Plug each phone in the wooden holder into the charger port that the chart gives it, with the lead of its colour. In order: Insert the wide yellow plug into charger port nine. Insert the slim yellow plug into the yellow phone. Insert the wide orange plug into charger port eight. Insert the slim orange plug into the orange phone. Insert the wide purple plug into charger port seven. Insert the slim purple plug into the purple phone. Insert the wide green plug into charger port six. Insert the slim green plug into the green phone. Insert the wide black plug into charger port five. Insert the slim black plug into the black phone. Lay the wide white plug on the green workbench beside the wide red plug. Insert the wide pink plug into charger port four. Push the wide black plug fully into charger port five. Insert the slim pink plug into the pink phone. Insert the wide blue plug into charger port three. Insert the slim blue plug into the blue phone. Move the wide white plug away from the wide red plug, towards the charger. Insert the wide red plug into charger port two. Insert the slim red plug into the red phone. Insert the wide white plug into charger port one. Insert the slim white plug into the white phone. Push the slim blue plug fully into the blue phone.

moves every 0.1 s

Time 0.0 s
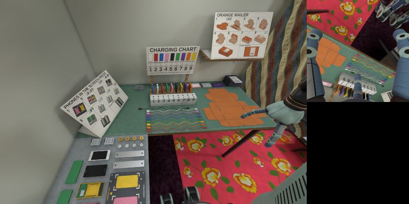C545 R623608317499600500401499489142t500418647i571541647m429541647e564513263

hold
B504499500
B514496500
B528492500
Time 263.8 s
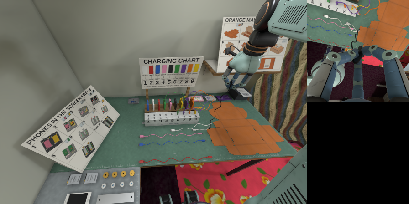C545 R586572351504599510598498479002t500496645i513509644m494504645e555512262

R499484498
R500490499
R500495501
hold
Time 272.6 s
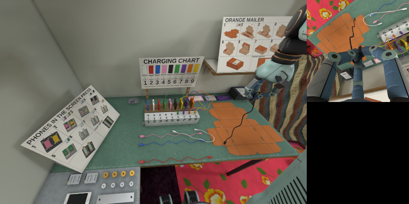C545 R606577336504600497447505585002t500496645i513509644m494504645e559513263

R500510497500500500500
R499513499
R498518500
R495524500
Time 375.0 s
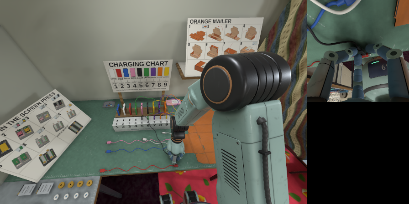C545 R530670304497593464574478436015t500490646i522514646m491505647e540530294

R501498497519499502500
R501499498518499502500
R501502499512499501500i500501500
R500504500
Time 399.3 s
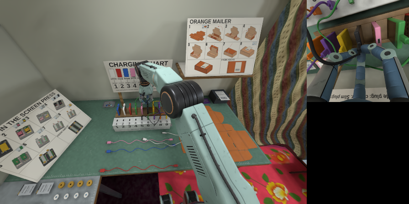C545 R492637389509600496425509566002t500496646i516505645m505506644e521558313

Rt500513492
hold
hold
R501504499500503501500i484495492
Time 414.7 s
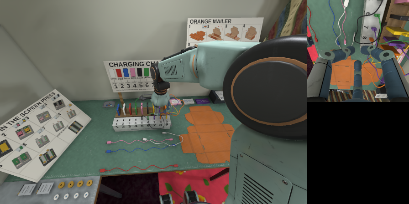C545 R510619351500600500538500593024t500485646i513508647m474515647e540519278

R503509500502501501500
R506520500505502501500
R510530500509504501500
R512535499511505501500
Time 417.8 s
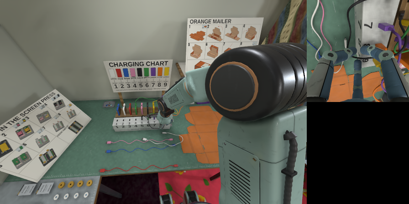C545 R517651353499598521546482587018t500489646i512507647m477513647e538524287

Rt500502500
Rt500502500m502499500
Rt500502500
Ri499499500
Rm502499500
hold
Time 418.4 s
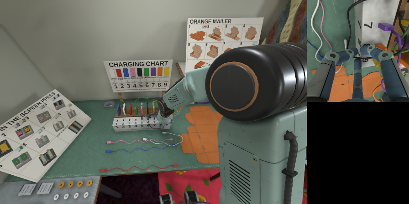C545 R517651353499598521546482587014t500492646i512507647m479512647e538524287

hold
Rm502499500
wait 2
Rm502499500
hold
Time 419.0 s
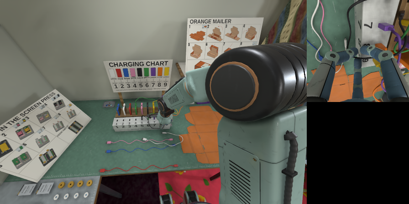C545 R517651353499598521546482587013t500492646i512507647m482510647e538524287

hold
Rm502499500
hold
Rm503498500
R500500499m503498500
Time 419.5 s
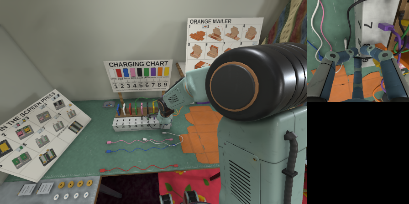C545 R517651353499598521546482587011t500492646i512507647m484509647e538524287

R500499498m503498500
R500499499m503498500
Rm503498500
Rm503498500
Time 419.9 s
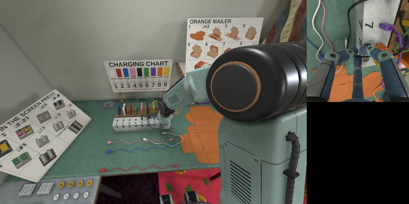C545 R517651352499598520546482587007t500492646i511506647m488507647e538524286

Rm503498500
Ri498499499m502499499
Ri497498500m504498500
hold
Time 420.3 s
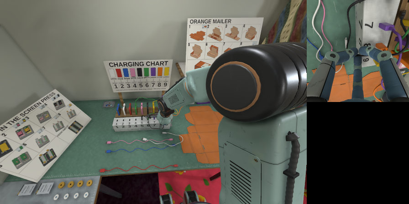C545 R517651352499598520546482587004t500492647i510505647m490505647e538524286

Ri497498500
Rm503499499
hold
hold
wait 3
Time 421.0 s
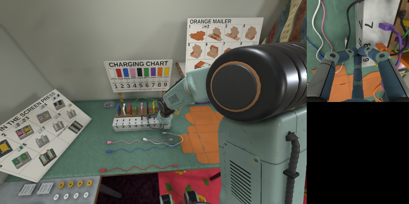C545 R517651352499598520546482587003t500491647i509504647m491505648e538524286

R500492500
R500484500
R500475500
R501470500
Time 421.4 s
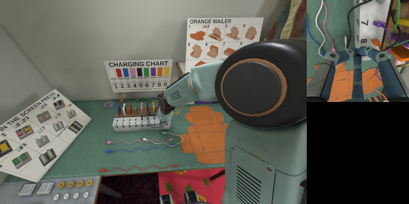C545 R517645352499598521546482587003t500491647i509504647m491505648e540522282

R501467499499503500500
R501468499498507501500
R501468498497510501500
R502468497496511501500
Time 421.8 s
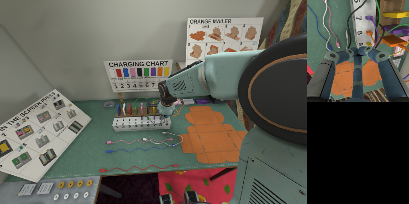C545 R517629351500598518556486582003t500491647i509504647m491505648e543517275

R502468496496512501500
R502468495496513500500
R502469494496513500500
R502469494496512500500
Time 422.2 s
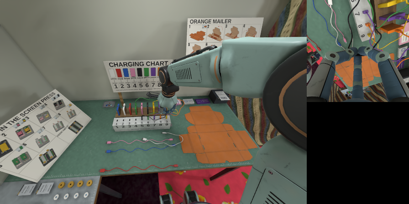C545 R519615349502599512571490570003t500491647i509504647m491505648e545515269

R502473494497510500500
R501478495497509500500
R501484497498507500500
R501489498499504500500
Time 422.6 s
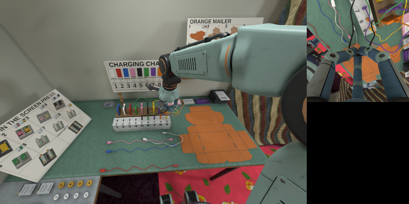C545 R519606347503600509579493561003t500491647i509504647m491505648e546513265

R500494499499502500500
R500498500
hold
hold
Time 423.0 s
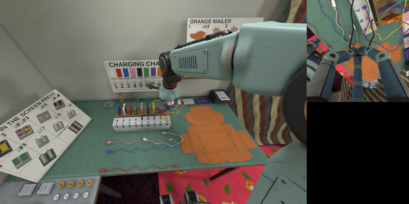C545 R519605347503600508579493561003t500491647i509504647m491505648e546513265

hold
hold
hold
hold
hold
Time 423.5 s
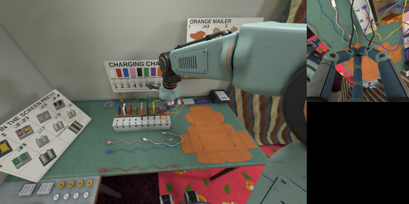C545 R519605347503600508579493561003t500491647i509504647m491505648e546513265

hold
R500503493500507500500
R499506487500515501500
R498509480499529503500
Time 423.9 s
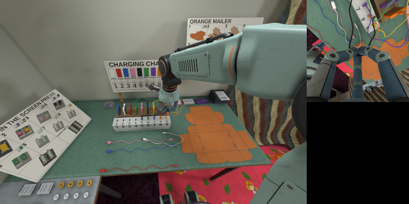C545 R519607343503600507588494547003t500491647i509504647m491505648e546513264

R498512476498541504500
R498514475498548504500
R498515476498548504500
R498517476498548503500
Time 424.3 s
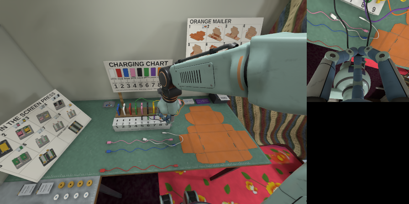C545 R518613332501600503598500479003t500491647i509504647m491505648e548512259

R498518477498548503500
R498516481498542502500
R498512485498533501500
R498509488498525501500
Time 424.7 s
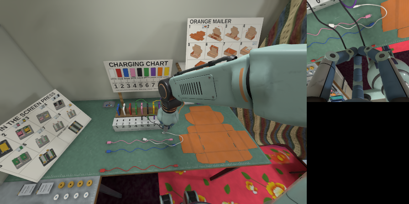C545 R517620324500600501570500428003t500491647i509504647m491505648e548511258

R499506492499517501500
R500504496499509500500
R500501499
R500500500500500500500
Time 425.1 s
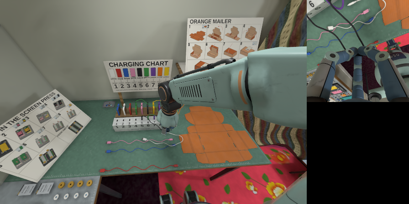C545 R517621323500600499561500421003t500491647i509504647m491505648e548511258

hold
hold
hold
hold
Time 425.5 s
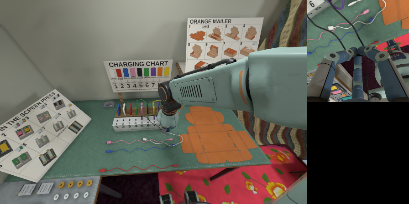C545 R517621323500600500561500421003t500491647i509504647m491505648e549511257

hold
hold
hold
hold
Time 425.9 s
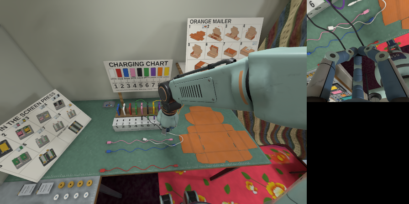C545 R517621323500600500561500421003t500491647i509504647m491505648e548511257

R501500500 B500502500
R503500501 B500503500
R504500501 B499504500
R505499501 B499505500
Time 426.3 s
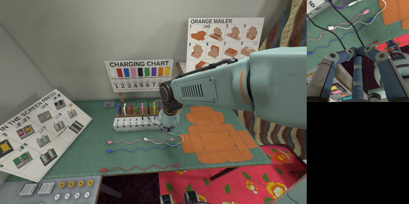C545 R518621323500600500561500421003t500491647i509504647m491505648e549511257

R506499501 B499506500
R507500502 B499507500
R509500502 B499509500
R510500502 B499510500
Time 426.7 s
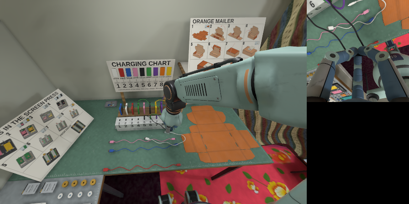C545 R521621324499600500561500421003t500491647i509504647m491505648e550511257

R510500502 B498511500
R511500503 B498512500
R513500503 B498512500
R513500504 B498513500
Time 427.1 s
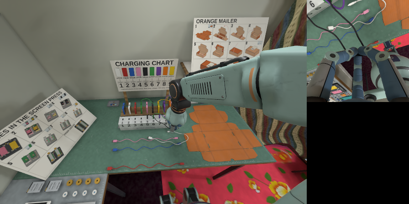C545 R527621325499600500561500421003t500491647i509504647m491505648e550511257

R514500504 B498514500
R514500503 B498515500
R515500503 B498515500
R516500504 B498516500
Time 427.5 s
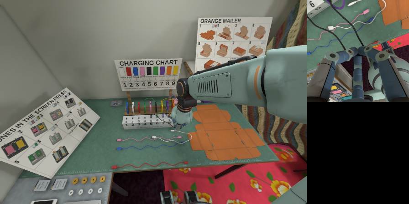C545 R533621327499600500561500421003t500491647i509504647m491505648e551511257

R516500504 B498517500
R515500504 B498516500
R516500504 B498516500
R517500504 B497516500
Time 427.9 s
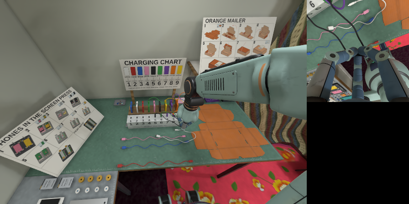C545 R540621329499600500561500421003t500491647i509504647m491505648e551511257

R517500504 B497517500
R516500504 B498517500
R515500504 B498517500
R515500504 B498516500
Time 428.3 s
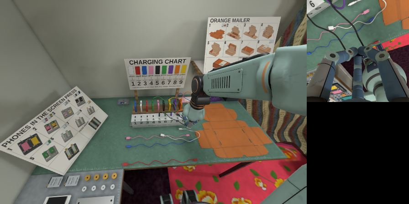C545 R547621330499600500561500421003t500491647i509504647m491505648e552511258

R516499504 B498515500
R515499504 B498514500
R514500504 B498514500
R512500503 B498514500
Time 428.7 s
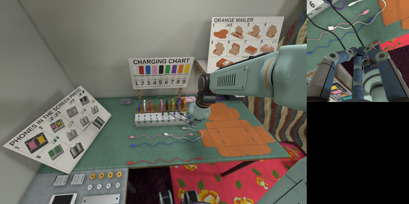C545 R553621332499600500561500421003t500491647i509504647m491505648e552511259

R512500503500500499500 B498513500
R512500503 B498512500
R511500503 B498511500
R510500502 B499510500
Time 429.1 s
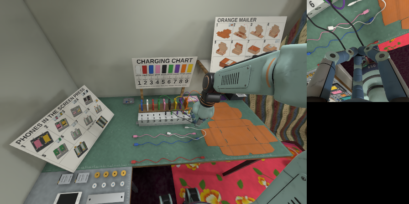C545 R558621333500600500561500421003t500491647i509504647m491505648e552512261

R509500501 B499508500
R507500502 B499507500
R507500502 B499506500
R505500501 B499506500
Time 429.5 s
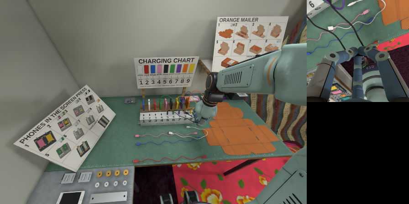C545 R561621334500600500561500421003t500491647i509504647m491505648e552512262

R503500500 B499504500
R502500500 B500503500
R503500500
hold
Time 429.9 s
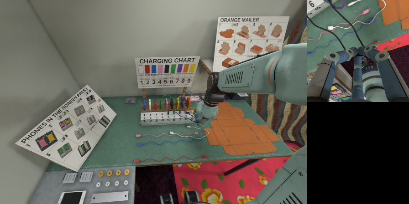C545 R562621334500600500561500421003t500491647i509504647m491505648e552512262

R500500500
hold
hold
R500499501
R500496505500498500500
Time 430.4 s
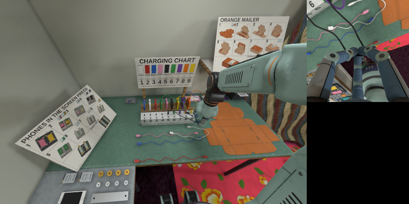C545 R562621334500600500561500421003t500491647i509504647m491505648e552512262

R500492511500495500500
R500488517500490500500
R500485521500485500500
R500482521500483500500
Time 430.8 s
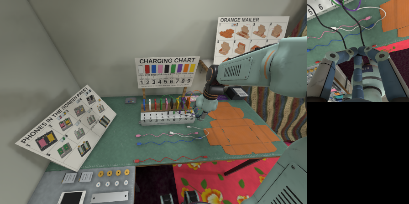C545 R562617340500600500569500428003t500491647i509504647m491505648e553513265

R499481520500482500500
R499479518500483500500
R499477516500483500500
R498476513501483500500
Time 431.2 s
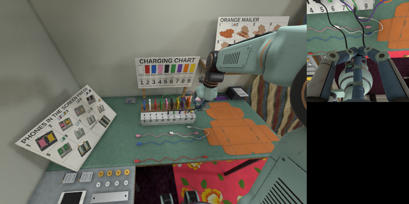C545 R562607349500600499588500452003t500491647i508504647m491505648e553514269

R498476512501483500500
R498478509500485500500
R499482507500488500500
R499486505500491500500
